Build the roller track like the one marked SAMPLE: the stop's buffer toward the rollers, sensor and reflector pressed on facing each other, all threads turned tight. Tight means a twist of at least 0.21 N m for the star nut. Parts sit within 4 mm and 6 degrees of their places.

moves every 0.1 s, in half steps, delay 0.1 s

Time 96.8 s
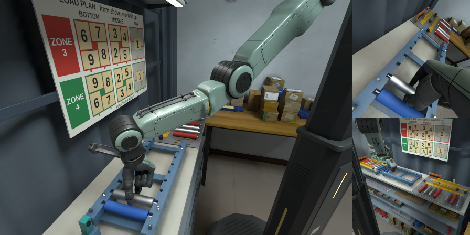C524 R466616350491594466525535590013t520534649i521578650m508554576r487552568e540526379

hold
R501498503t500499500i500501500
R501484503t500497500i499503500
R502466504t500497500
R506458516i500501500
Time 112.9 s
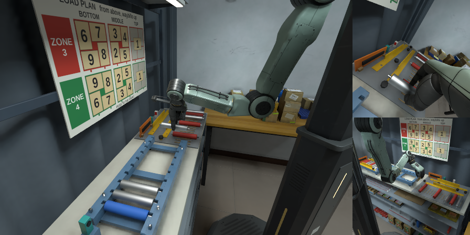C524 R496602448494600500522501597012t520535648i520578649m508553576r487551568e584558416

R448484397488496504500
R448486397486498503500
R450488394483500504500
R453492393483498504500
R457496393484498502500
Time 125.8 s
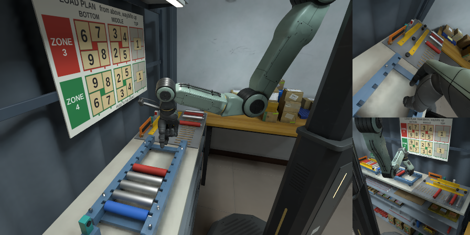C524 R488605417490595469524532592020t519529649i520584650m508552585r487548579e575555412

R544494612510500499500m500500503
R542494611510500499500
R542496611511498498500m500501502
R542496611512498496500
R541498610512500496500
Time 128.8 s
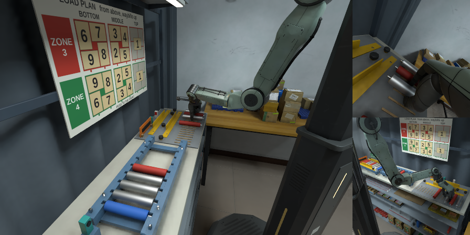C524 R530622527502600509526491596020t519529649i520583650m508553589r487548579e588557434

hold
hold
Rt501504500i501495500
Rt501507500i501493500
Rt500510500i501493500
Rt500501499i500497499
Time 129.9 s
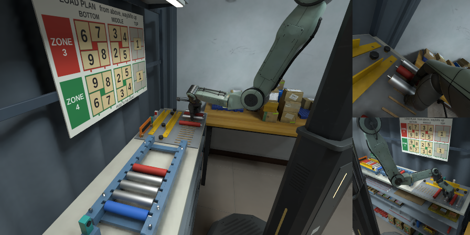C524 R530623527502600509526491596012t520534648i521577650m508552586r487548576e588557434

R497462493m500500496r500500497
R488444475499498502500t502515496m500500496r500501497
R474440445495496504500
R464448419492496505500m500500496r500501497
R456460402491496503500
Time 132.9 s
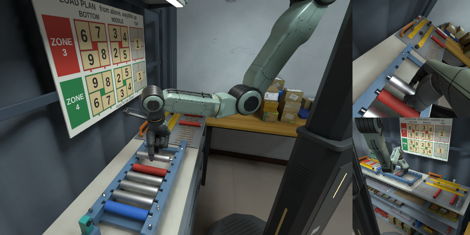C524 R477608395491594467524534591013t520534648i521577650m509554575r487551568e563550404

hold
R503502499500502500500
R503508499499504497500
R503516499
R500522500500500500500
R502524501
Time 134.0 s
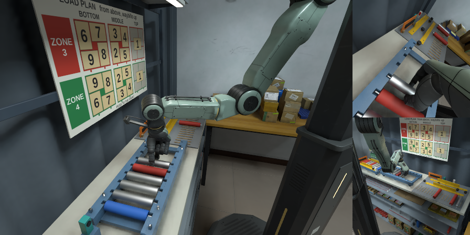C524 R477616395492594467526534590013t520534648i521577650m509554575r487551568e562550404

hold
R500502500t501508498i501493498
Rt499500500i500499500
Rt500499500i500501500
hold
R502500501t500499500i500501500
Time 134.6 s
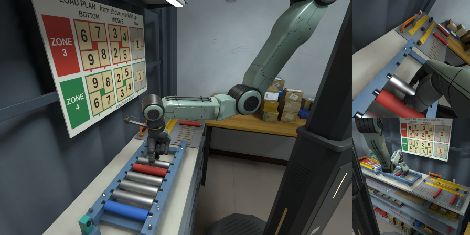C524 R477616395492594467526534590015t519532648i520578650m509554575r487551568e562550404

R501498503i500501500
R501482503t500498500i499503500
R502464504t501498500i500502500
R507454519t501499500
R514456540i500502500m500499506r500498505
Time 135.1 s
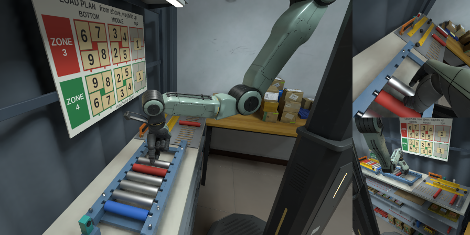C524 R478611396492594467526534591019t520529648i520581650m509554575r487551568e563550404

R526472574503500499500m500499507r500499506
R534490601504500498500m499501508r500499506
R541498613504500498500m499500507r500499506
R543496614507500497500m500500503r500499506
R544494612508500498500m500500503r500499504
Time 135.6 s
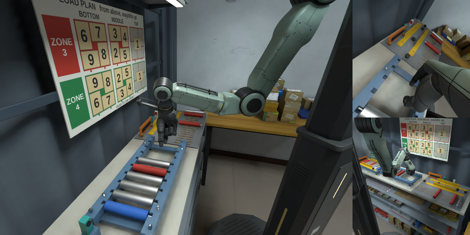C524 R487605420492595469526532591019t520530648i520583650m508553586r487549577e571554412

R544494612508500498500t500499500m500500503
R544496612508500498500
R546496613508498498500
R543494614509498497500m500500501
R544496612511500498500
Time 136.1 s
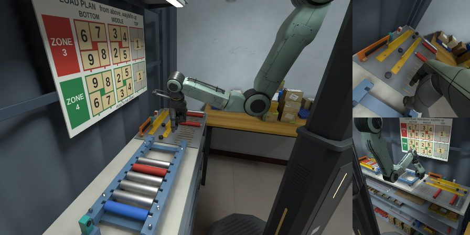C524 R498604448494596474525526593020t520529648i520583650m508553589r487548579e581557419

R544496612511500498500
R544496612511498498500
R543498614512498500500
R543500614513500499500
R542500615511500498500
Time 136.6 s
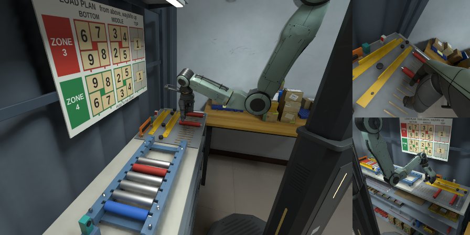C524 R511603479496598482525518595020t520529648i520583650m508553589r487548579e587558424

R540502614511498498500
R537506615510498499500
R537508615510500499500
R537508615511502498500
R536512617511500498500
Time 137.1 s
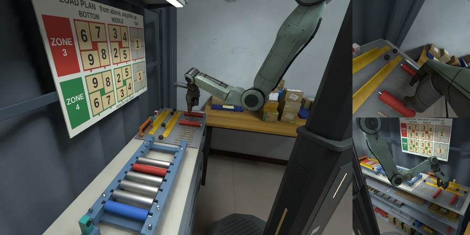C524 R524604514498600491524510597020t520529648i520583650m508553589r487548579e587557432

R536516617510500499500
R535520616507502500500
R530524608507502500500
R526526596507502500500
R518528571506500499500
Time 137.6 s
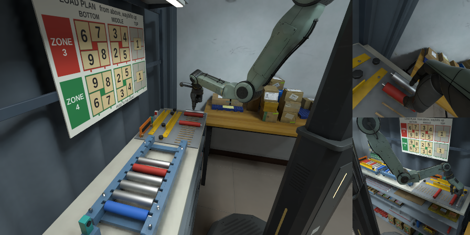C524 R534610544499600496525504597020t520529648i520583650m508553589r487548579e584553446

R509528544506500499500
R504518519
hold
hold
hold
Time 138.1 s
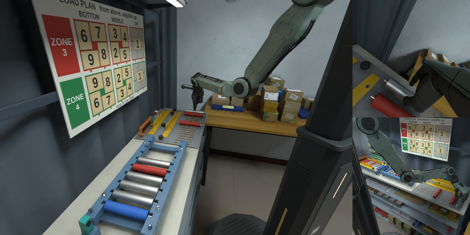C524 R537614553500600498526502597020t520529648i520583650m508553589r487548579e582550453

hold
R499512502
R499524502499500502500
R500532500
R500532500
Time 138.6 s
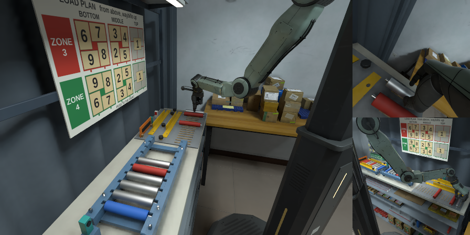C524 R536617553500600498525502597020t520529648i520583650m508553589r487548579e582550453

R498526499
R498518499
R500508500
hold
Rt499499501
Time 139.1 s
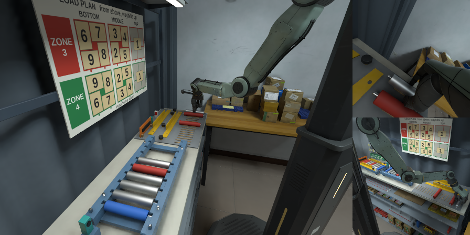C524 R536623553499600498525502597019t520530648i520583650m508553589r487548579e581550454

hold
Rt499500501i500498500
Rt499503500i500495500
Rt500506500i501492500
Rt500506500i500495500
Rt500501500i500499500
Rt501507498i501493498m500500499r500500499
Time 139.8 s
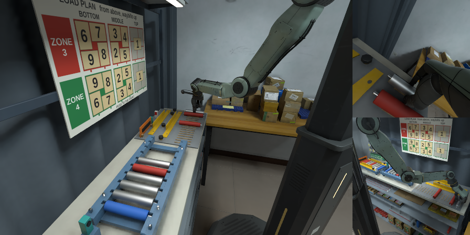C524 R536623553499600498526502597014t519533649i520579651m508553589r487548579e582550454

Rt501513496i502487496m500500496r500500496
Rt501517495i502483495
R500494500m500500496r500500496
R500472500t502517495m500500496r500500497
R497446493m500500496r500500497
R490430467499500502500t502516496i503483495m500500496r500501497
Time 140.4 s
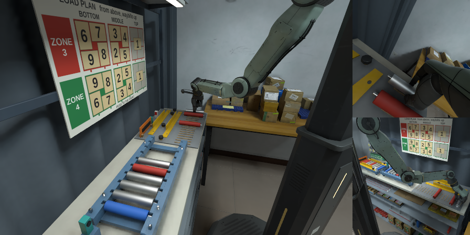C524 R536622553499600498525502597012t519534648i520577650m508553585r487548575e582550453

R482428436496502502500
R471444412494502501500m500500496r500501497
R462466394493502503500
R457484386492500505500m500501497r500501497
R456492388491500503500
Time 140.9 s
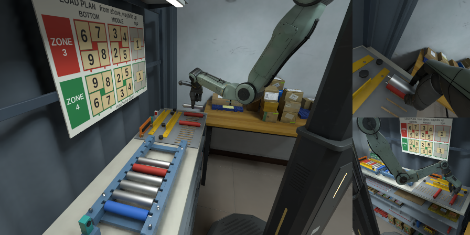C524 R530605534497600496527505596012t519534648i521578650m508553578r487550570e584555442

R454496387491500503500
R452496387492500505500m500500499r499501499
R452494387492500505500
R452494387491500506500
R449492388490500505500
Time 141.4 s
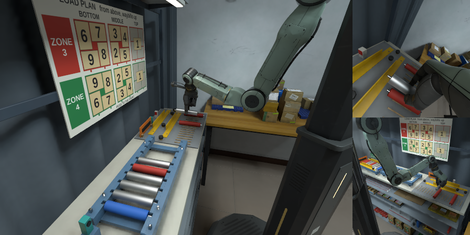C524 R517603503493599490527511596012t519534648i521578650m508554576r486551567e586558430

R450492389491500503500
R450490389491498503500
R449490388491498503500
R449490388491498503500
R450490386491498503500
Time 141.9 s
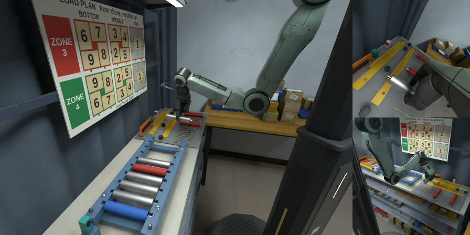C524 R502601473489598484526519595012t519534648i521578650m508554576r486551567e584558423

R452488387491500503500
R454490387490498501500
R455494385488498500500
R458496385490498501500
R464502383489498498500
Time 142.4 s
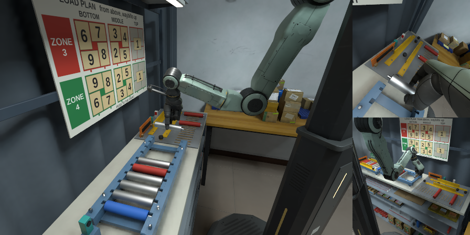C524 R489598441487596476524526593012t519534648i521578650m508554576r486551567e576556418

R466508383489498498500
R474520390491498496500
R481530404491498496500
R489536433492500497500
R497536465
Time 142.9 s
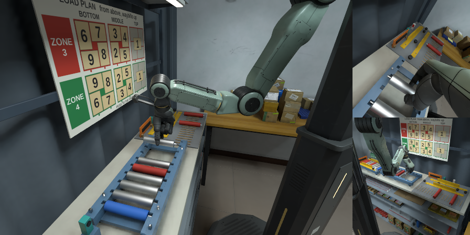C524 R481603411490595469523532592012t519534648i521578650m508554576r486551567e568553410

R500522486496500499500
hold
hold
hold
hold
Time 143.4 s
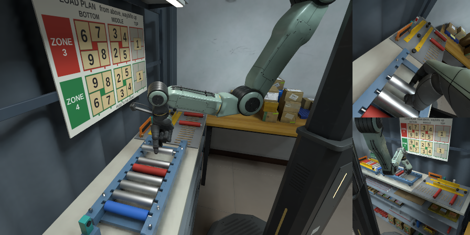C524 R480608406491594467524535591012t519534648i521578650m508554576r486551567e567552409

R500504500500502500500
R500510500500504500500
R500518500
R500522500
R503526499
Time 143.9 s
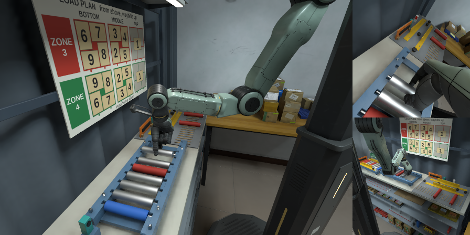C524 R480611406490594467526535590012t519534648i521578650m508554576r486551567e567552409

R502524501500500500500
R502518501
R500512500
R500506500
hold
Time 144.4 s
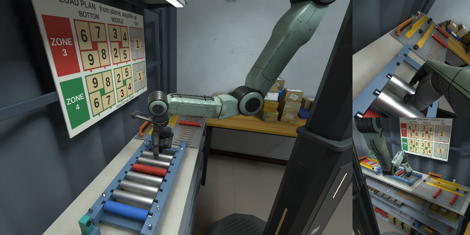C524 R480616406491594467526535590012t519534648i521577650m508554576r486551567e567552409

hold
Rt502512497i501487497
R500502500498500499500t501504499i501496499
Rt500499500i501500500
R502500501502500501500i500501500
hold
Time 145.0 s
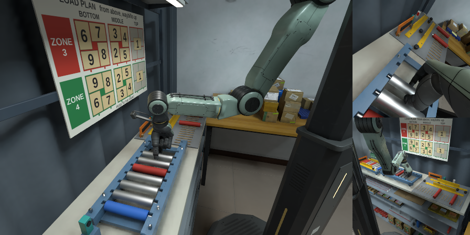C524 R480616406491594466526535590013t519533649i521578650m508554576r486551567e567552409

R501498503t500499500i500501500
R501482503t500497500i500503500
R502464504t500496500i500504500
R507454519t500497500m500500501r500500501
R517458544501500498500t500499500i499501500m500499506r500498506
